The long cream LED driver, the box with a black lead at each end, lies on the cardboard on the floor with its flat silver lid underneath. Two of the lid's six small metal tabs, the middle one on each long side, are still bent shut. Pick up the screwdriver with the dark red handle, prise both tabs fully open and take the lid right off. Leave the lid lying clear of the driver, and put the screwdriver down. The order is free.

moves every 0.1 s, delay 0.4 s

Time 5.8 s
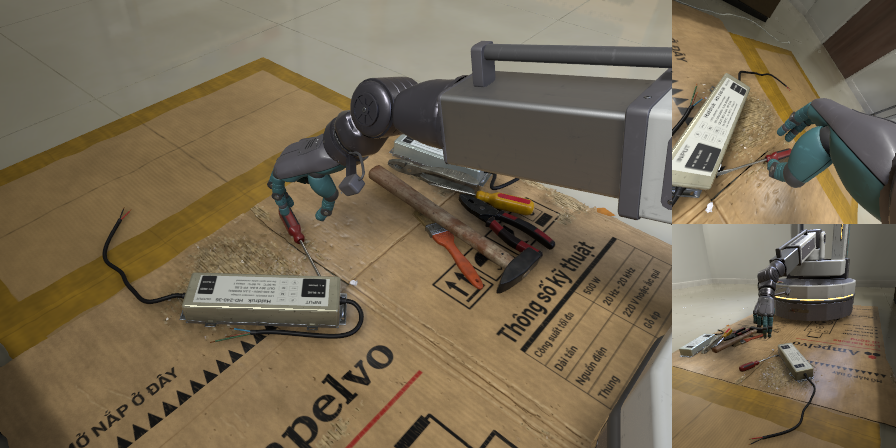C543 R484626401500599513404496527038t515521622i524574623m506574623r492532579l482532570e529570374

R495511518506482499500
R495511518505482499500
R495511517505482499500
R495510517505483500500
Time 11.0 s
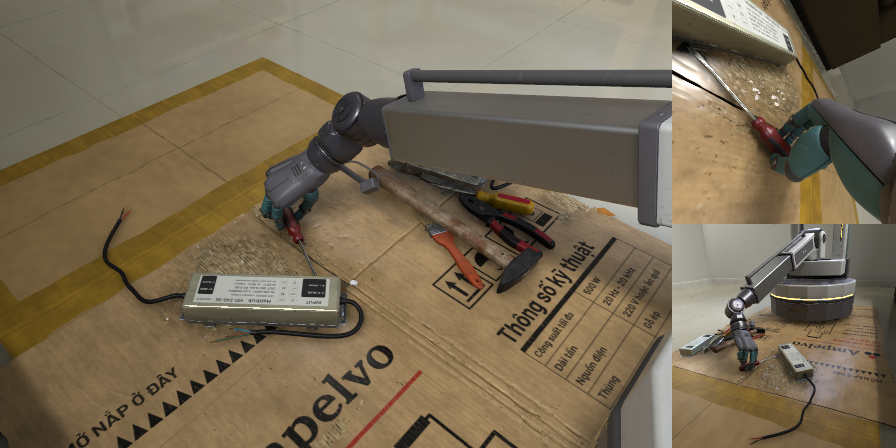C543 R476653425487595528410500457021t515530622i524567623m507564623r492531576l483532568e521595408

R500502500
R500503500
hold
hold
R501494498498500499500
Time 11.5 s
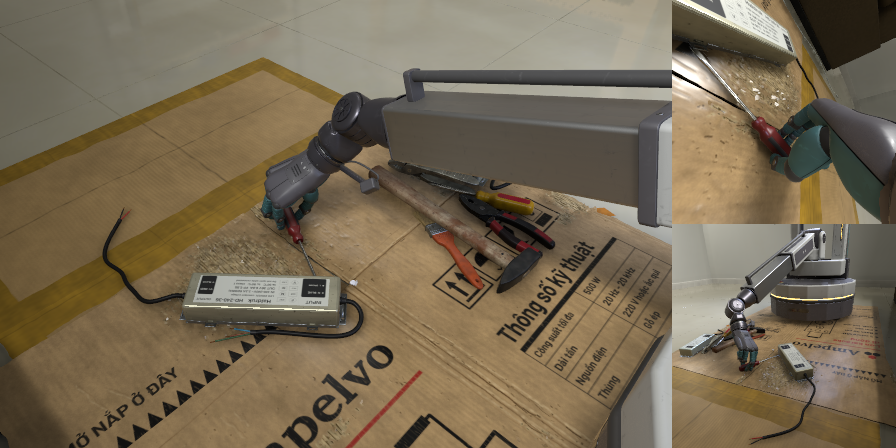C543 R476653425487595528410500457020t515529622i524566623m507563624r492530574l483531566e521595408

R502484496497500498500
R503472494496500498500
R503466493495500498500
R504466492494500497500
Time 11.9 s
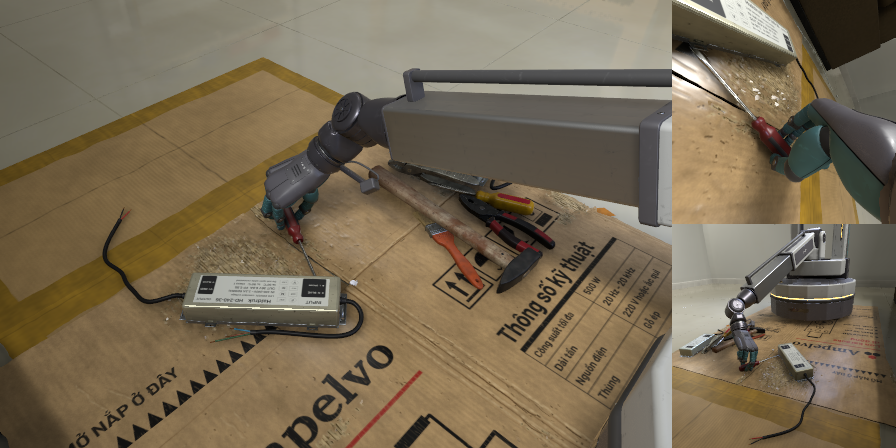C543 R476653424487595528410500457020t515529622i524566623m507563624r492530574l483531566e521595408

R504467491493500497500
R505467490492500496500
R505467489492500496500
R506468487491500496500
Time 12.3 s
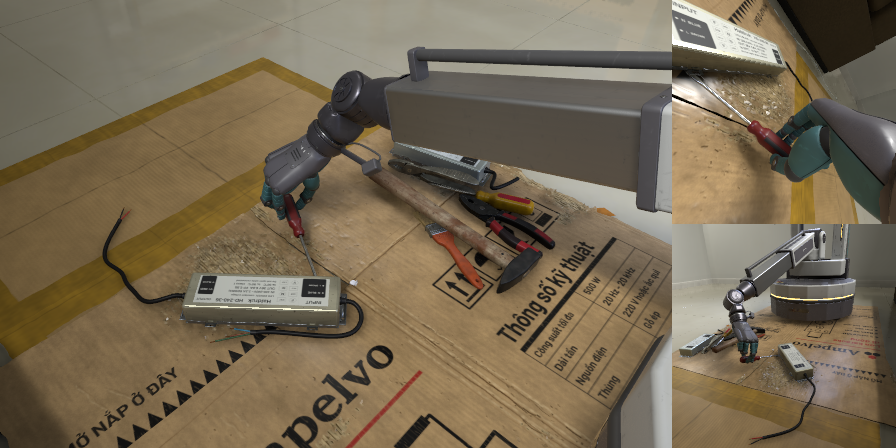C543 R477641422490597522410500457020t515529622i524566623m507563624r492530574l483531566e521582408

R507470485489500495500
R508471485489500494500
R508471485489500495500
R507474485491500496500
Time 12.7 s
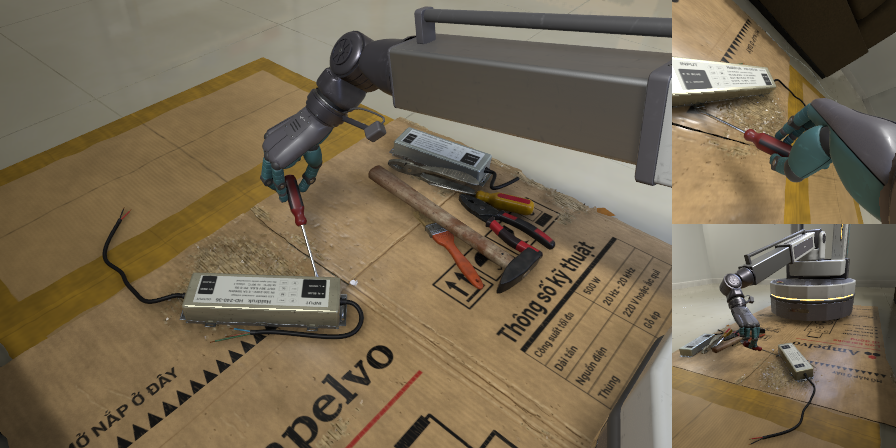C543 R479628417495599511410500457020t515529622i524566623m507563624r492530574l483531566e521570408

R506480487494500497500
R504492491502500501500
R502503496509500505500
R501510498509500505500
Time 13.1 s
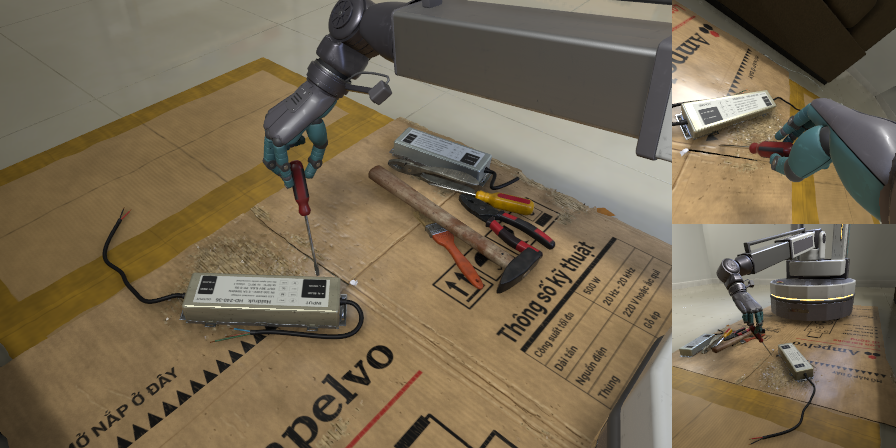C543 R483616410502600496410500457020t515530622i524565623m507563624r492530574l483531566e521560408

R500512500506500503500
R500514500
R501516500
R500516500
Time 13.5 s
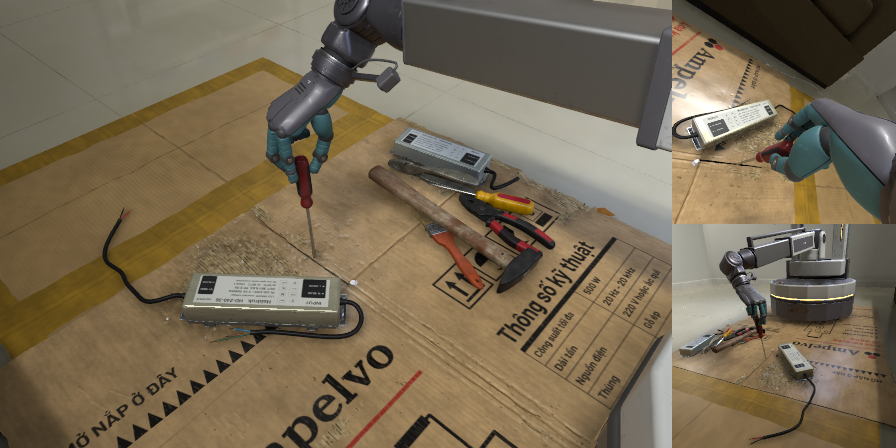C543 R484614407499600501410500457020t515530622i524565623m507563624r492530574l483531566e524559402

R500514500
R500509500
hold
hold
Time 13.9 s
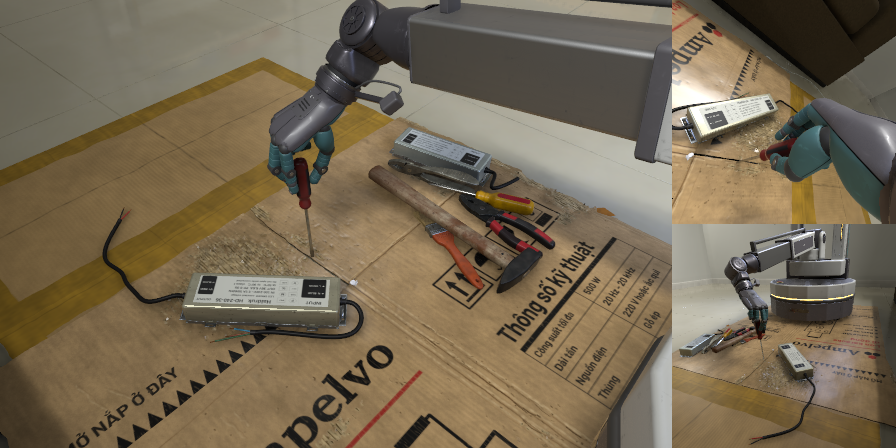C543 R484619407498600505410500457020t515530622i524565623m507563624r492530574l483531566e524564401

hold
R504504499498500503500
R507506498497500507500
R510508497496500510500
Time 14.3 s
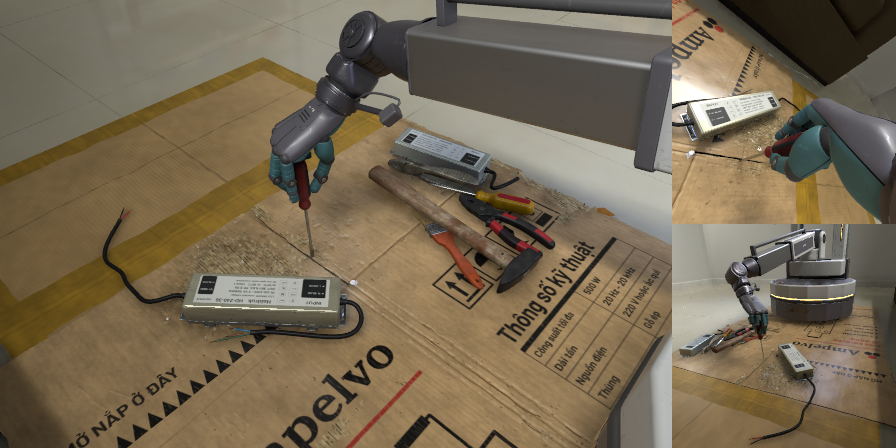C543 R484622407498600505410500457020t516530622i524565623m507563624r492530574l483531566e524566401

R509508497496500510500
R507510498497500508500t501504499i500498499m499496498r500500498l500501500
R504511499498500504500
R502512500
R501512500m500498500l501500500
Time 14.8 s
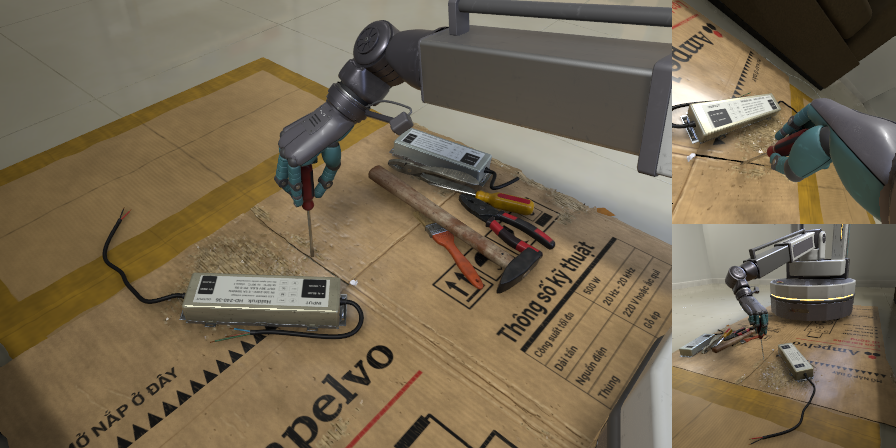C543 R487624406488599500410489457018t516531622i524565623m507562623r492530574l483531566e532572402

R500510500t499501500
Rt499502499m500499500
hold
hold
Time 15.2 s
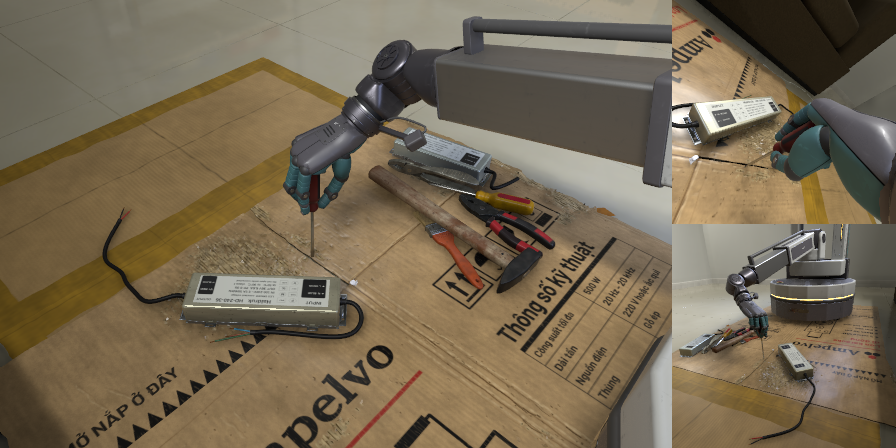C543 R488628405482598498411483458014t517533621i524563622m506560622r492530573l482532565e534576402

R500510498496500501500
R500510496491500502500
R499510494486499502500
R499510493484499502500
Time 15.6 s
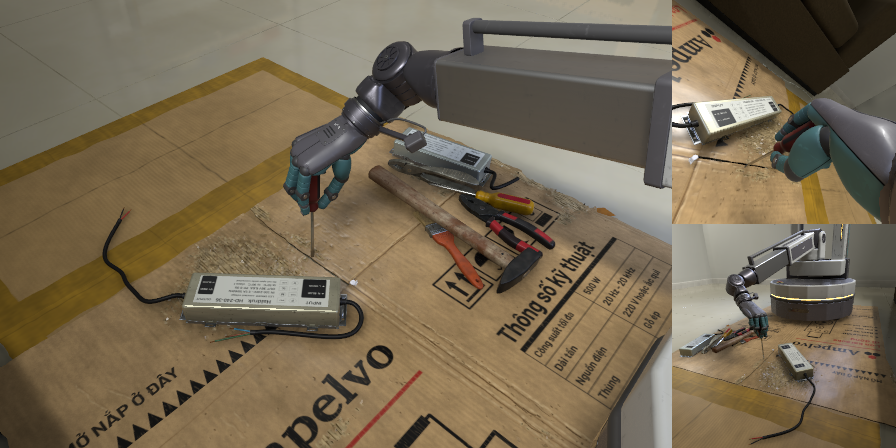C543 R488628405482598498411483458015t516532621i524563622m506560623r492530573l483531565e534576402

R498511494486500502500
R499511495490500502500t500505499
R500511496494500501500
R500512497496500500500
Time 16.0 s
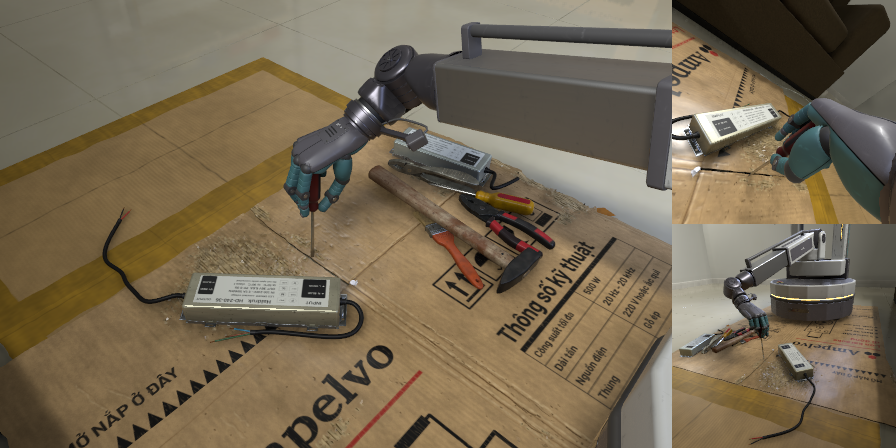C543 R487627403478596482412473461017t515530622i524563622m506559622r492530573l483531565e535580407

hold
R500512498
hold
R500512498497499499500t500508498i499497500m500497499
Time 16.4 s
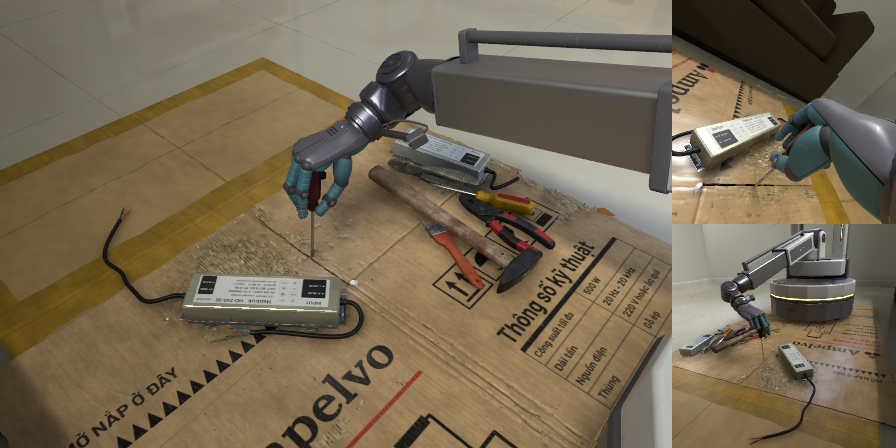C543 R487627402476594475413468464014t516533621i524563622m506559622r492530572l483531565e535582408

R500513497495499499500t501522491i498490498m500490495r500500499
R500514496493500499500t504534481i497482494m499482491r500500496l501500498
Rt505534478i497480493m499481490r500499496l501500496
Rt504527482r500499496
Ri499484494r500499496l501500496
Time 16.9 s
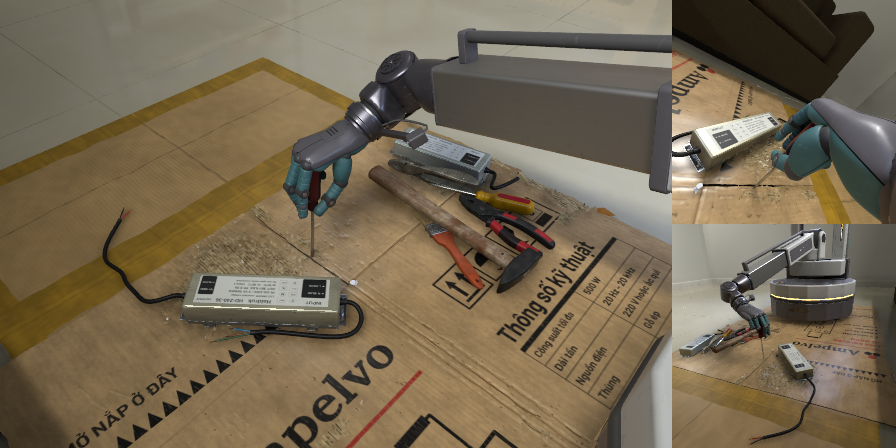C543 R487627402476594474413468463003t517540619i523560622m506556621r492530572l483531565e535582409

Rt504528481i500483493
Rt503529480m499486491r500500496l501500497
Rt503530480i495482492m499484491r500500496
R500515498t503531480i493482492m498482491
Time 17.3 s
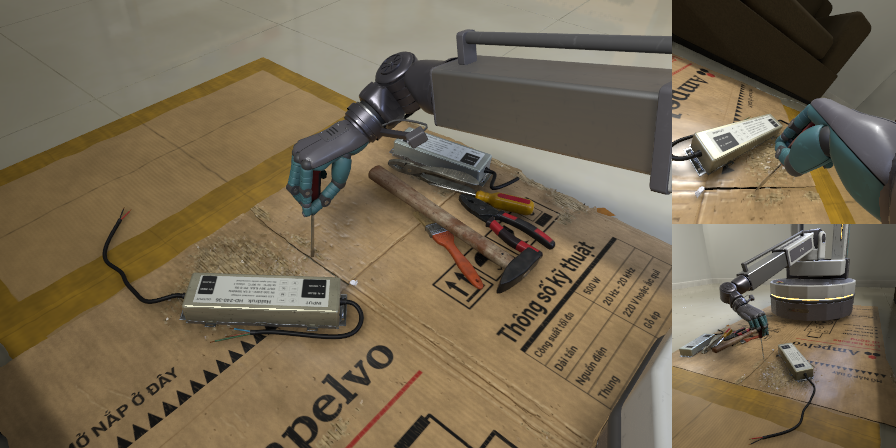C543 R487627401476593472413467465000t518546617i520555621m506550619r492530569l483531560e535583409

Rt502531479i492481491m498482490r500500496
R500515498i493478490
Rm498482489
hold
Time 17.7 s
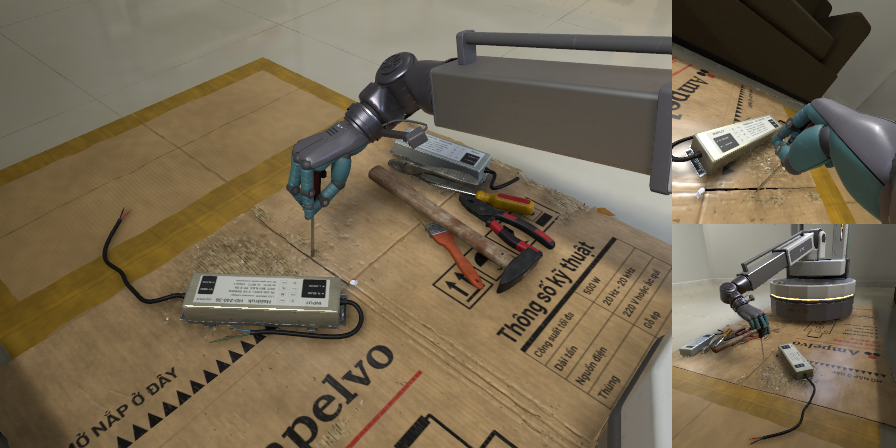C543 R487627401476593471413466465000t520550616i526555621m506548619r491530568l484531557e535583409

hold
R500505500
R499496500
R493488497497501500500
R486482492496503500500r501499497
R480488487496505499500i495476489m499491493l500500501
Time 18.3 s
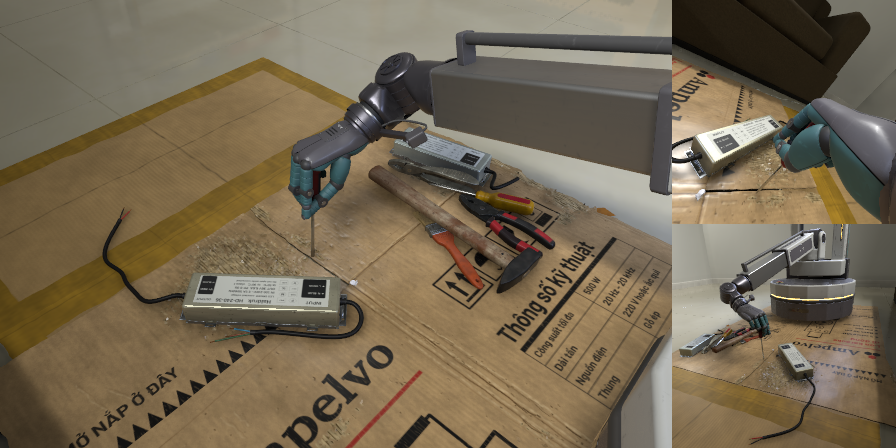C543 R487627401477593470412467465000t519550617i524557622m506547621r491530568l484531557e535583409

R476495483495505499500
R474500481495506499500r500499498
R474501481495506500500i495476489
R478501484496505500500
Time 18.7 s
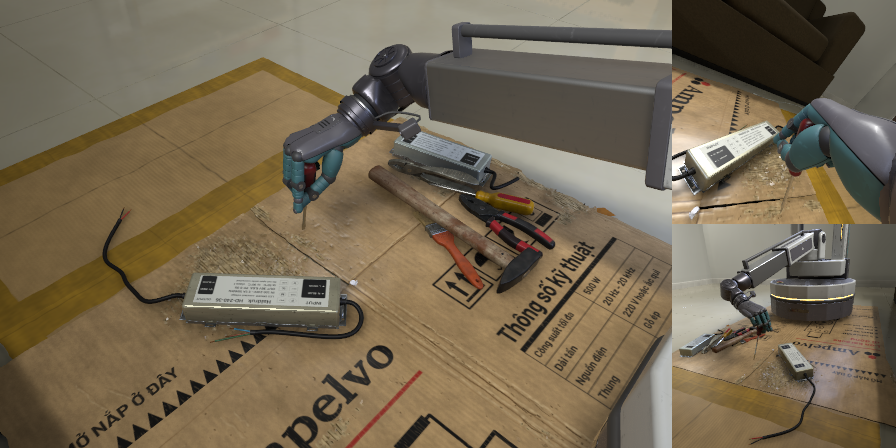C543 R482622398476591467411466470000t517552616i524557622m505539616r492530565l483531556e531579407

R484500488497504500500
R492500493t505528479
R497500497499501500500
Rm499491493
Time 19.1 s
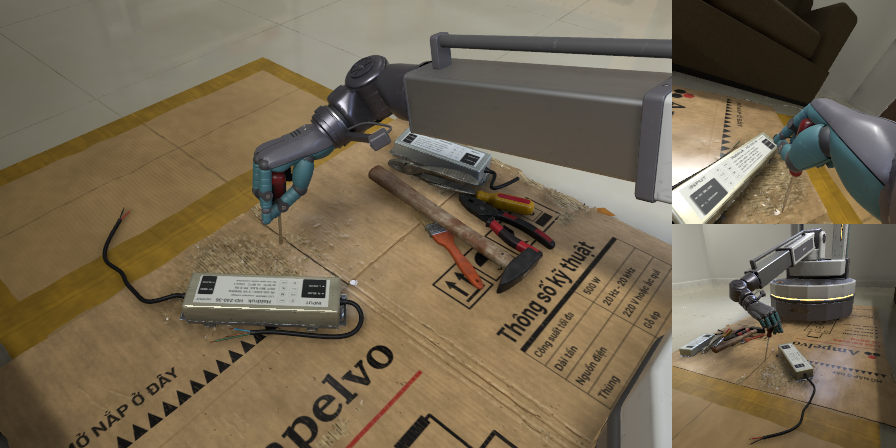C543 R471622390475589463409465479000t517552616i524556622m505539616r492529564l483531556e524580400

hold
hold
hold
hold
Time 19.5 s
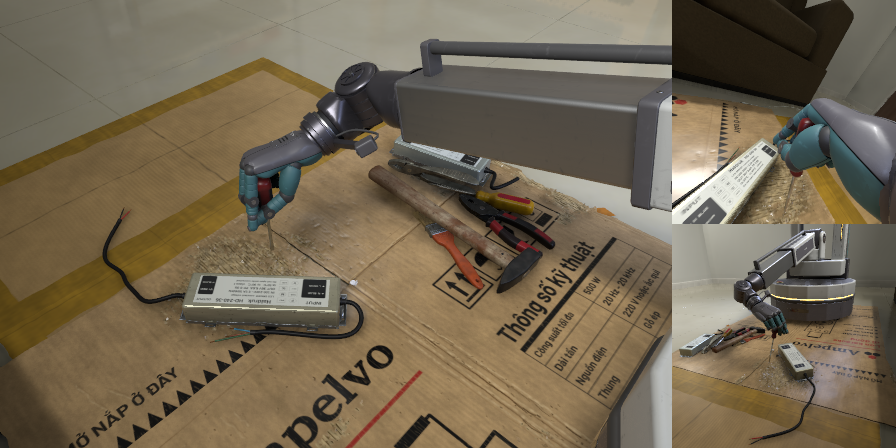C543 R469622388474589462408465482000t517552616i525556621m505539616r492529564l483531556e522580398

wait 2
R500492495499502500500
R499484489498504500500
R498477481496506500500
R497475475495507501500
R497479469495507501500
R497487465496505500500
R498495463497504500500
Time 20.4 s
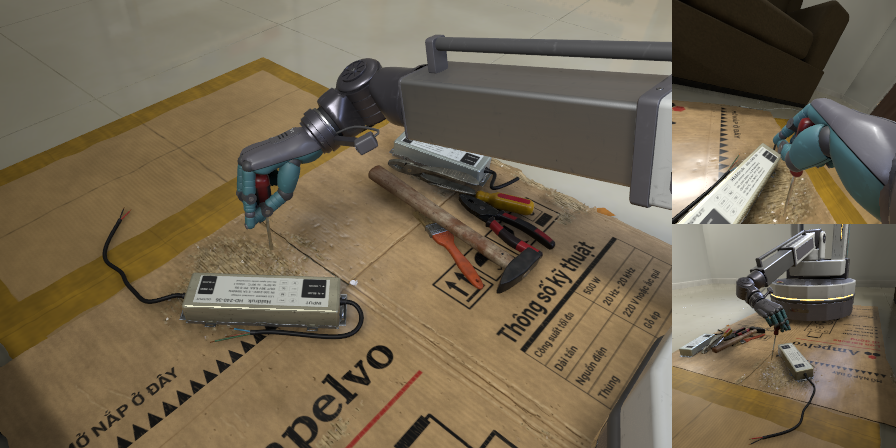C543 R469616384472587460407465488000t517552616i525556621m505539616r492529564l483531556e523576393

R498499462497503501500
R498503463497503501500
R498506468498503500500
R499513480
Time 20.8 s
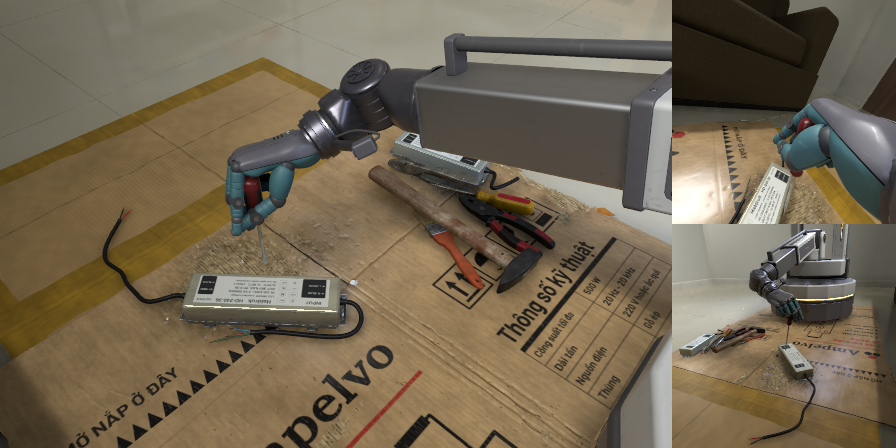C543 R467610370468585458407464497000t517552616i525556621m505539616r492529564l483531556e525572379

R499519490499501500500
R500520498i494476489
R500517501t504523485i495480491m499494496l501500500
R500510501t503519489i496483493m500496498
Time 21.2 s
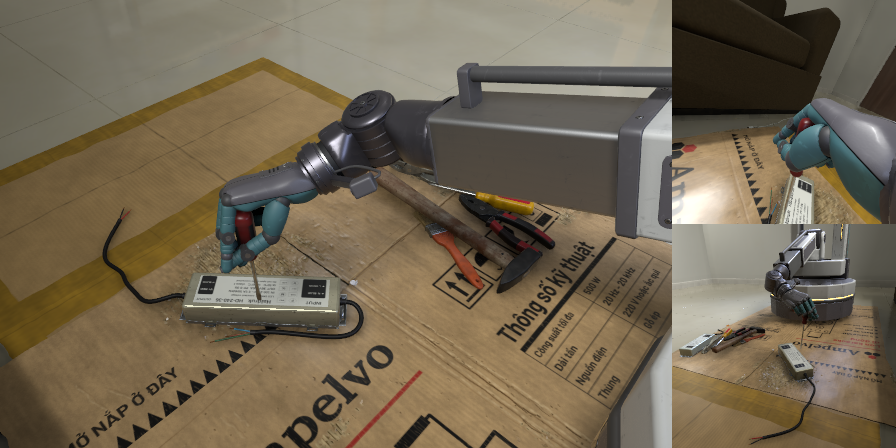C543 R466613357466584457407464502000t517553616i525556621m505539616r492529564l483531556e526574366

R500503501
Ri495483493l500500501
Rt503520488m499491494
R500500500m499490494
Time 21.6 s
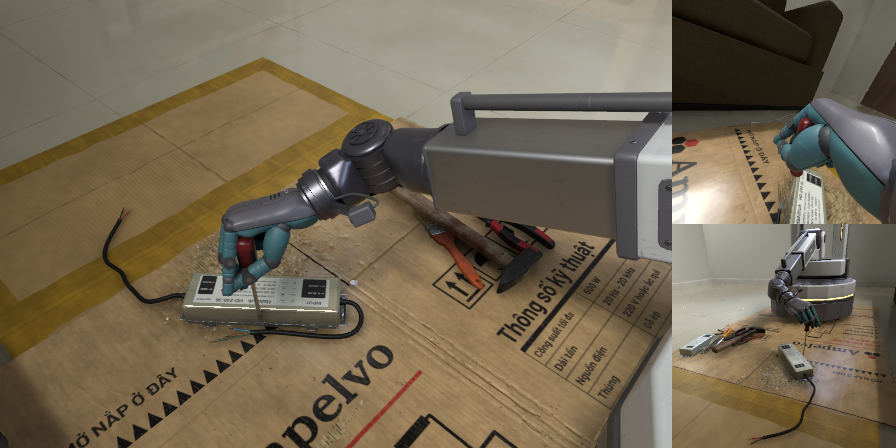C543 R466620357466583456407463503000t517552617i525556621m505540617r492529564l483531556e526580366

R499502502502503499500t506520488
R498505504503506499500t507522486
R499507504503505499500i499484494
R500508502t508526482i498482492m498488491
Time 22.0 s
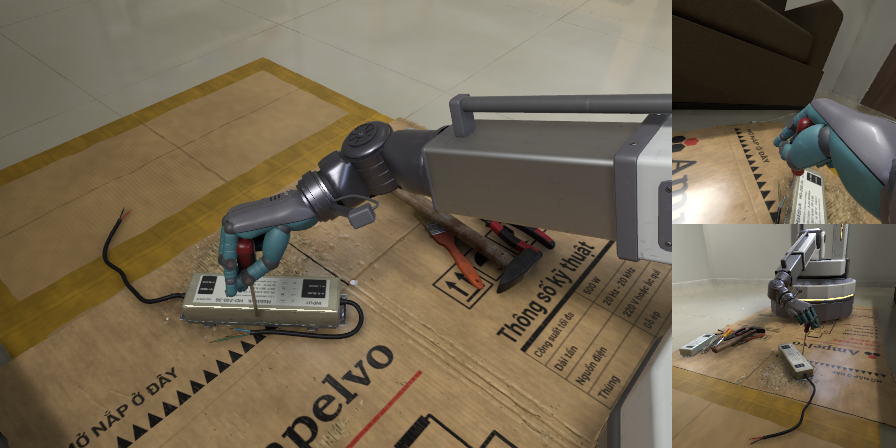C543 R466620357466583456407463502000t514553617i521553621m505540618r492529564l483531556e526580366

R500508501501501500500t507528480i498477489
R500508501t508531477i498474488m498487491
R500505500i495478489m498487490
R500504500i495481490m498486489
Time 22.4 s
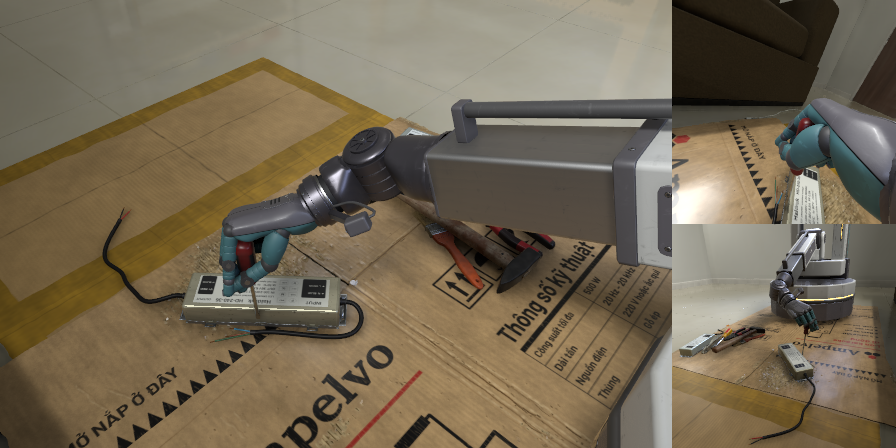C543 R465622358465585461407465507000t514553617i520557621m505540618r491529564l482531556e526582364

hold
hold
R499503503498503500500
R499503506495507501500
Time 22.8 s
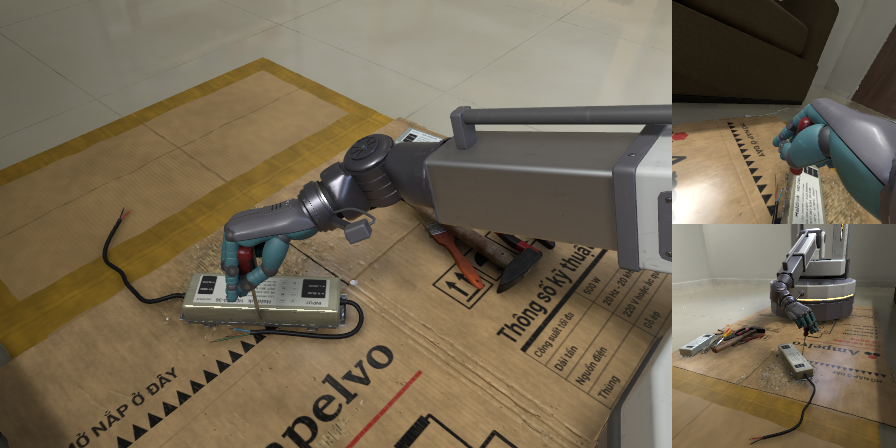C543 R465624358464585462407464507000t516554617i524552620m505540618r492529563l482531556e527583364

R499503508493510501500
R498504509493512501500
R498504510493512501500
R499505510493513501500i494480490m498487491
R499505511493514501500
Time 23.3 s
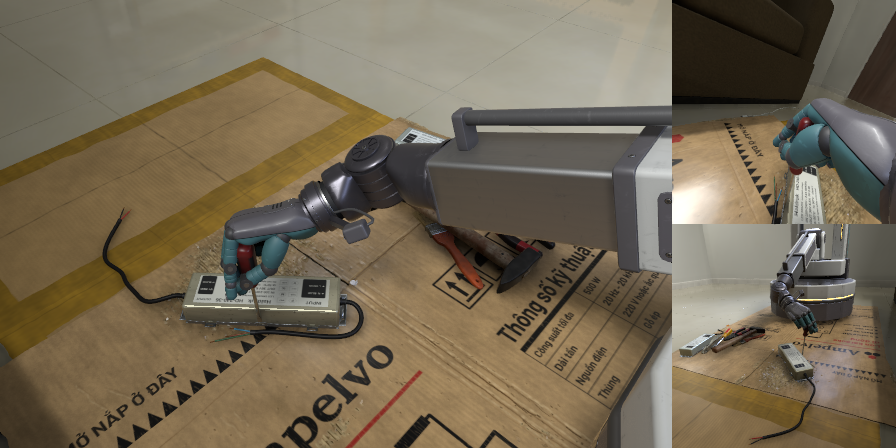C543 R465623360461583461408464515000t515555617i524552620m505540618r492529563l482531556e528584363

R499505509494516501500
R499505508495518501500
R499505507495520501500
R499505508496520501500
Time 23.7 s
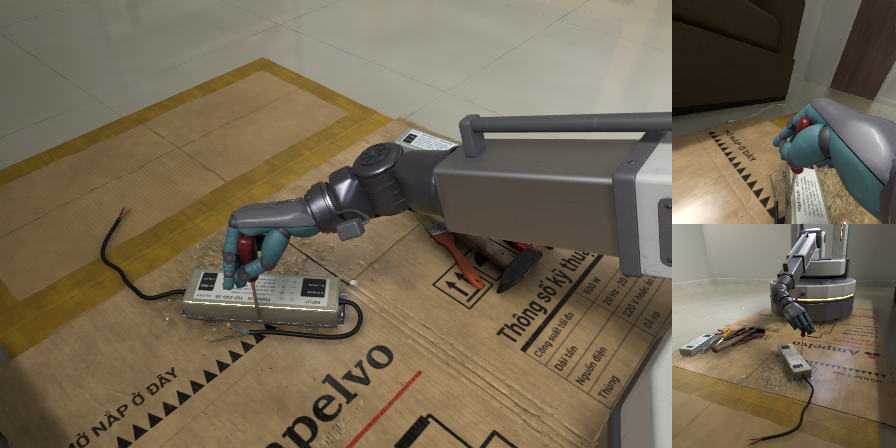C543 R464623363454580461412466534000t516555617i524552620m505541619r491529563l482531556e530585361

R498505508496520501500i493480490m498486490
R498505507496521501500
R499505506497520501500
R500505505498516500500
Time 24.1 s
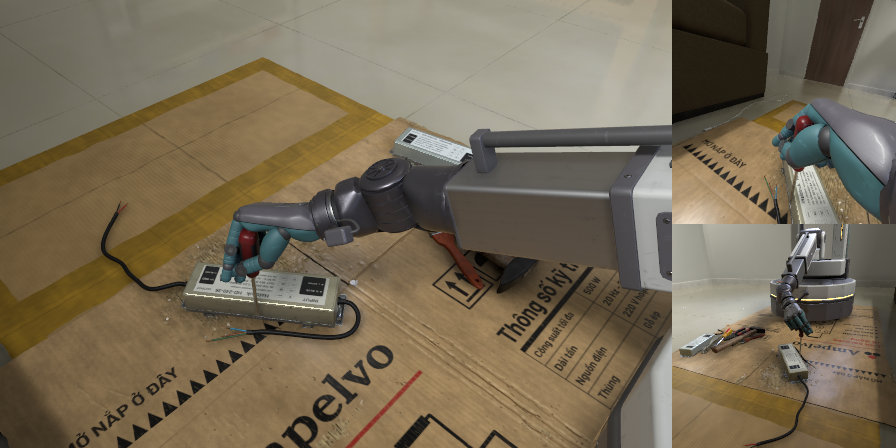C543 R463623366445577469424468556000t516555617i525552620m505541619r491529563l482531555e531585354

R500504504498511500500
R499504504498506501500
R499504503499503501500m498486489
hold
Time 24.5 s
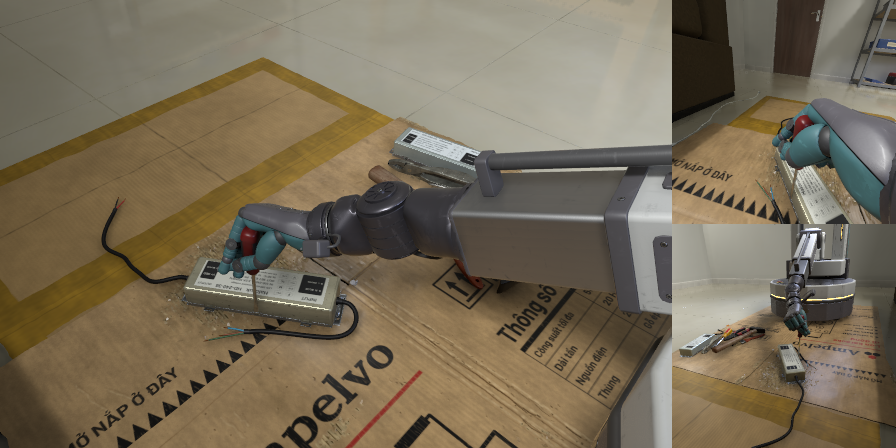C543 R462624368438577483442470575000t516555617i525552620m505540619r492529563l482531556e530585345

hold
R498503502499498501500t505527480i494481491m498487491
R498503502500494500500t504521487i495485493m499491494
R498503502500490499500t502514492i496489495m499495497
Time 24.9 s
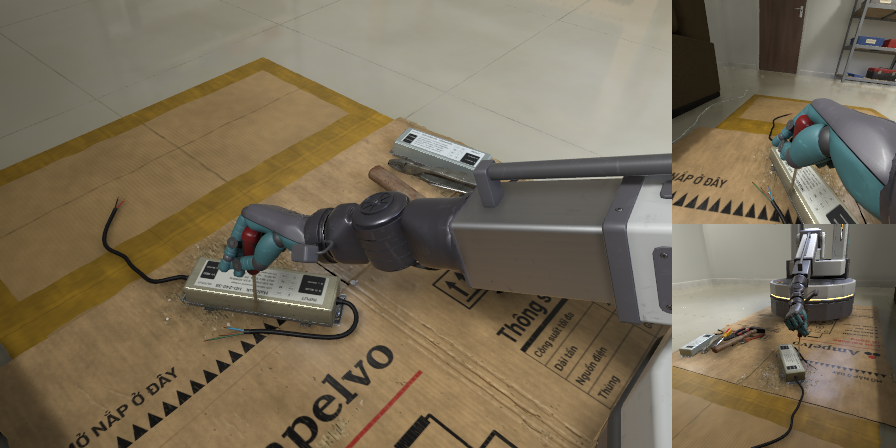C543 R463624369438577486447471580000t516555617i525552620m505540619r491529563l482531556e530585343

R498503501500486498500t502509496i497491497m500497499
R499503500500483497500t502506497i498492497m500499499
R500503500500482497500t501504499i498493498m500499500
R500503499500481497500t501502499i498494498m501500500
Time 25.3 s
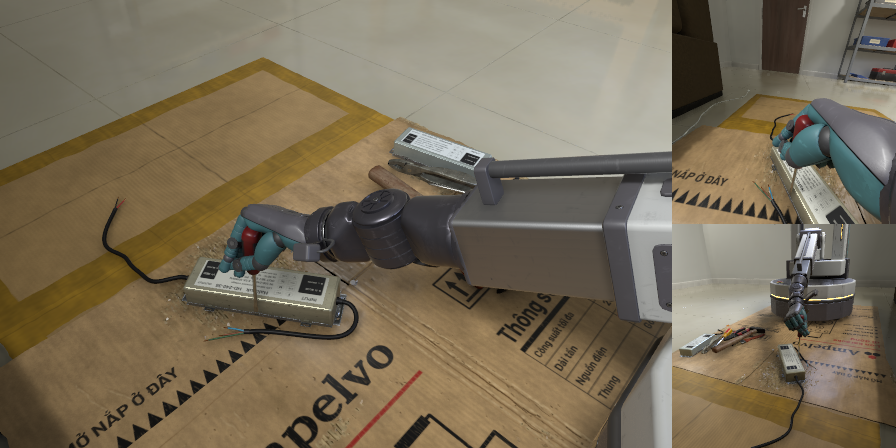C543 R462624368439578483442471576000t516554617i524552620m505541619r491529562l482531555e530584347

R500502499500481497500i498495498
R500502499500481496500t500501499m500501500
R500502499500480496500t500500501m500501501
R501502499500480496500i498495498
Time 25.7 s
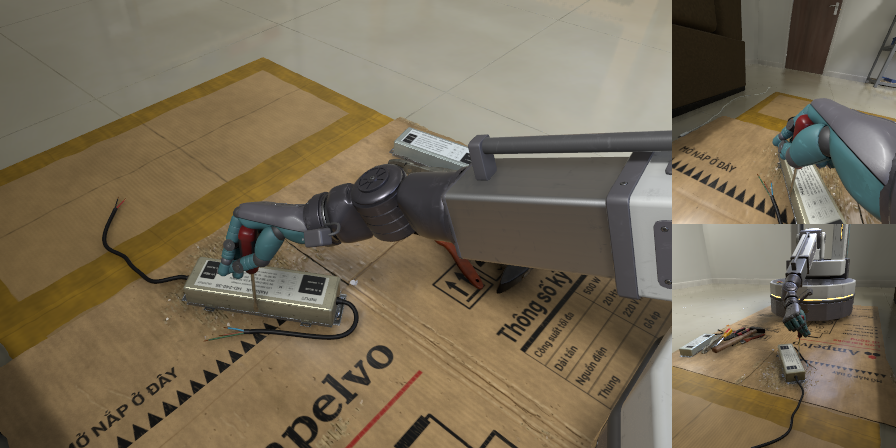C543 R462624367448580470425474561000t516554618i525553621m506542620r492529562l482531555e529583356

R501501499500480497500l501500502
R501501499500481497500t500499500i498496498
R501500499500483497500i498496499
R501497498500487497500r500501502l501500503
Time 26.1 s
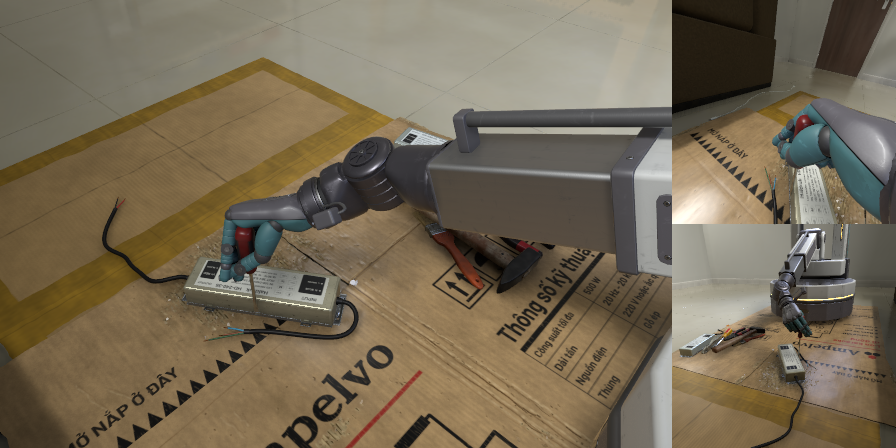C543 R463624366462583459410478539000t516553618i525553621m506542620r492528562l482531555e525581365

R500492496500491498500
R498485492499495499500m500501500
R497481488498498499500m500502501
R494486480495499499500
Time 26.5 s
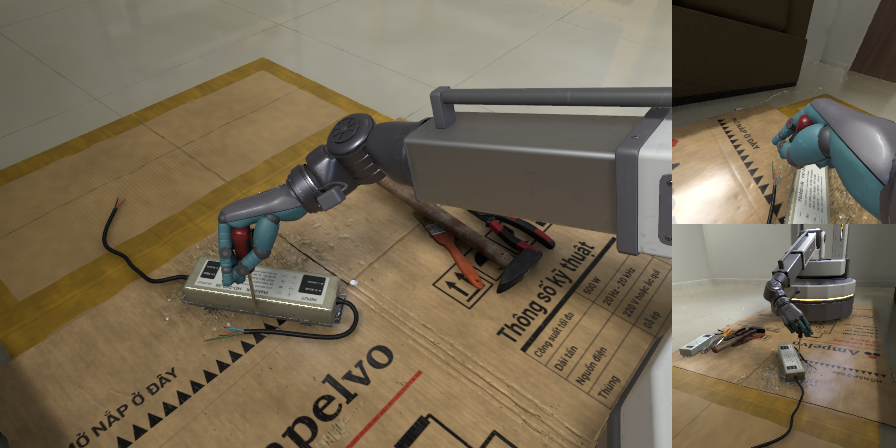C543 R464625365476585452403482516000t517554618i526554621m506543621r492528561l482531556e520580373

R492495472492499499500
R490502469491500499500
R492506472491500499500
R494510482494500499500
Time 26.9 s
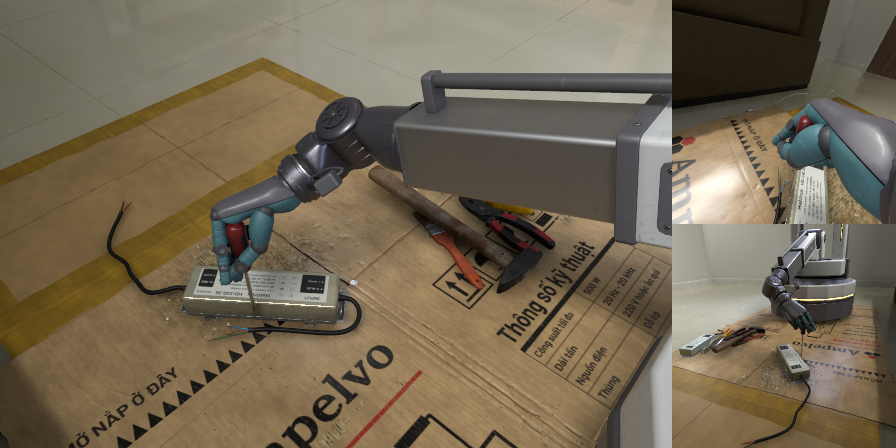C543 R463619361480584449402484511000t516553618i525553621m505542620r492529563l482531557e518575370

R498513492
R500514498
R500513500
hold
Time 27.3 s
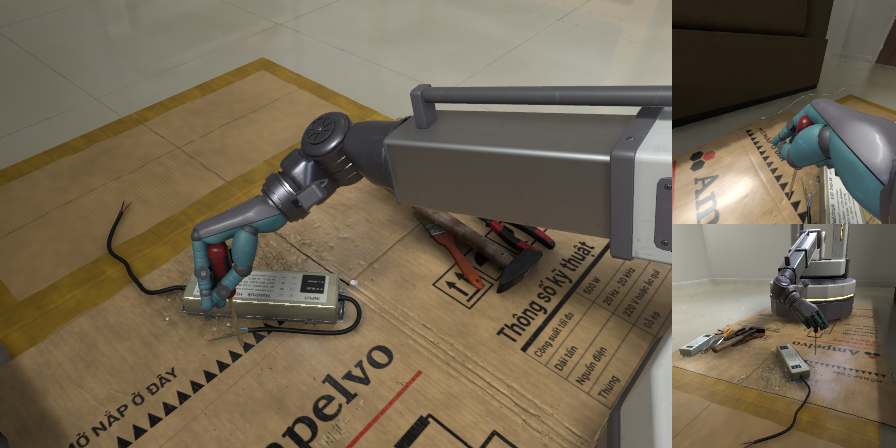C543 R460620349482577439402487513000t516553618i525553621m505542620r492529563l482531557e515579364

R500503500
hold
hold
Rt499496500i500502500m500504502r500500501l501500502
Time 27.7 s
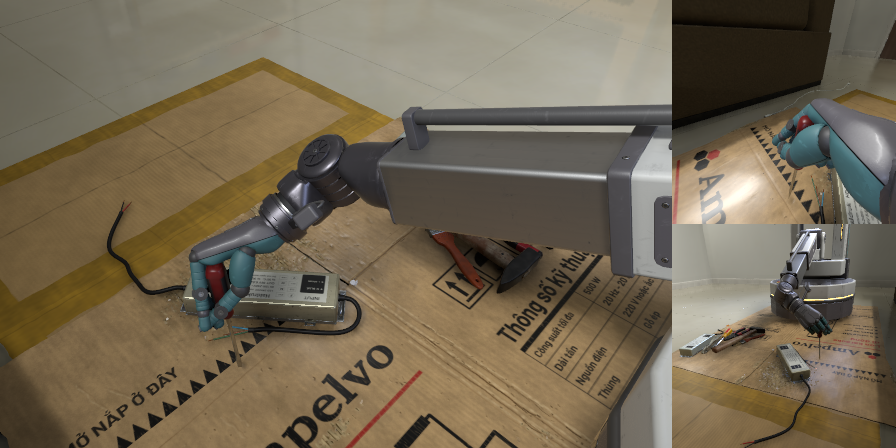C543 R459625348482577438402487513000t516553618i525553621m505542620r492529563l482531557e514584364

Rt500496501
Rt501495501
Rt501493503i500502501
hold
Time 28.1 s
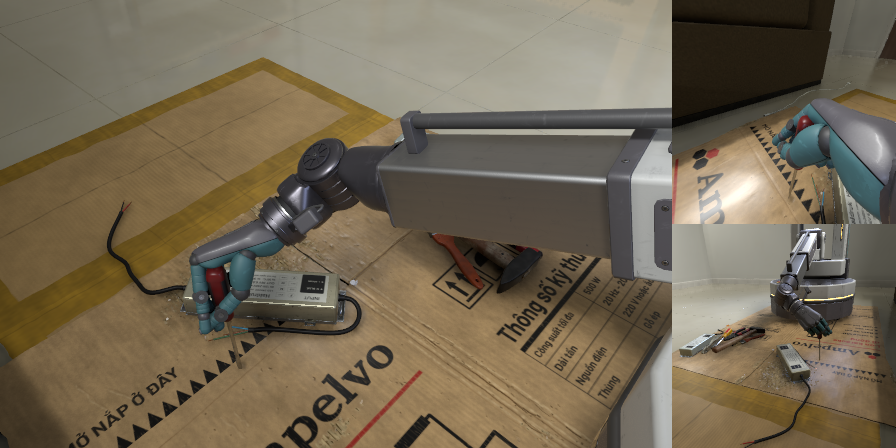C543 R459626347482577439402487513000t516553618i525553621m505542620r492529563l482531557e514584364

hold
hold
hold
Rt498494502i500502500m501504502
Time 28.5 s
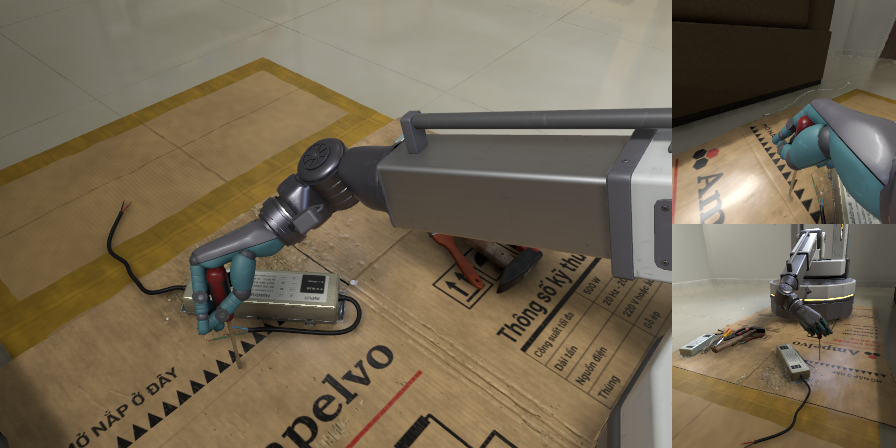C543 R459626348482577439402487513000t517552618i526555621m505542620r492529563l482531557e514584364

Rt498493502
Rt497493502
Rt497493502i500502500m500504502
R500499501499500500500t497493502
R499495502
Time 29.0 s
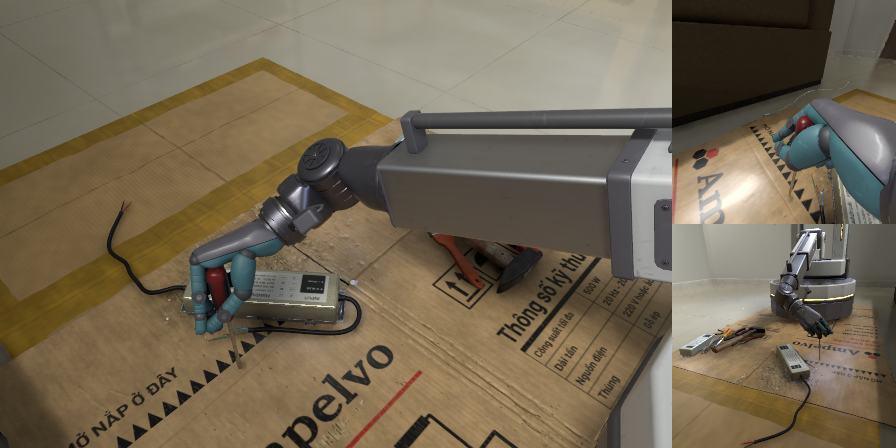C543 R459626348482577439402487513000t518546620i526559622m506544621r492529565l482531558e514584364

R499492503499500499500t498494501i500502500m500502500
R499493503502500500500t499494501
R499495503506500501500t499494501
R500498502510500502500t498493501i499502500m500502500
R500501502512499502500t498493501
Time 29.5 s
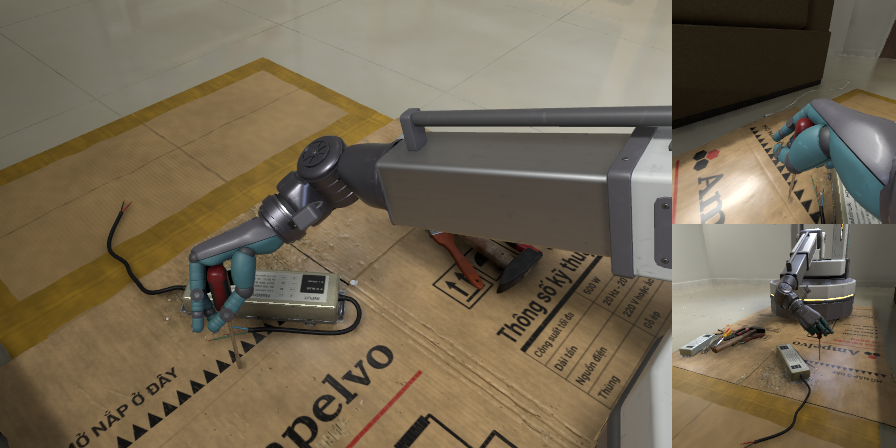C543 R459624348483576438402488513000t517543620i526561623m505544621r492529565l482531558e514582365

R500502501513499502500t498493501m500502500
R500502501513499502500t498493501i499502500
R500501501513500502500t499493501i499500500m500502500
R500501502513500502500t499493501m500502500
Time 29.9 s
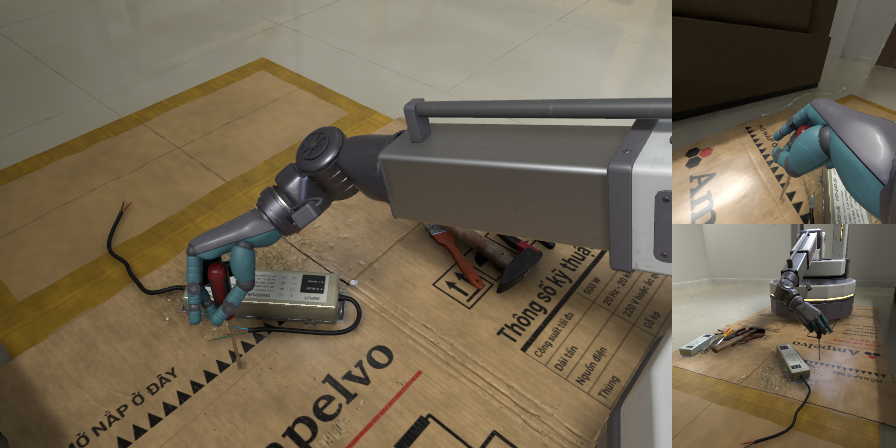C543 R459623350481583448402485511003t517536621i525563623m505546620r492529565l482531558e515579362

R500501502513499502500t499493501i499499500
R500501502513499502500t499494500m500502500
R499501502512499502500t499495500i499500500
R500501502512499502500t499496500i499501500m500502500
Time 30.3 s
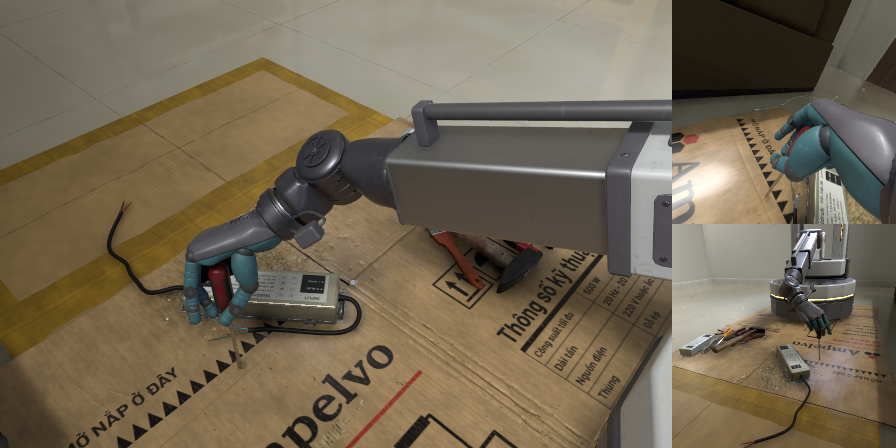C543 R459624351479591464402480507013t515528622i524564623m505548620r492529565l482531558e516577357

R500501501510499502500t499495500m500502501
R500500501507500502500t498495500m500503501
Ri499500500m500503501
Rt498499500i499499500
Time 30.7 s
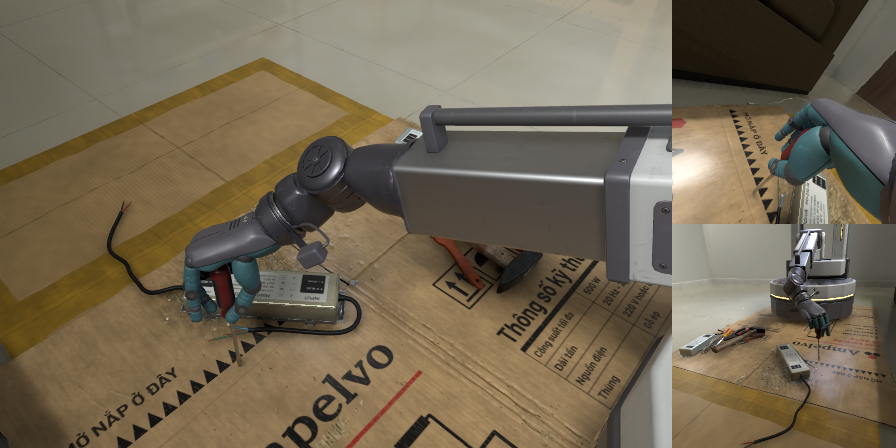C543 R458625352477595480403477501020t515522623i523564623m505550620r492529565l482531558e516576353

Rt499502500m500503501
Rt499504500i499500500m499503501
Ri499501500
R498500503498500498500t500504500m499503501
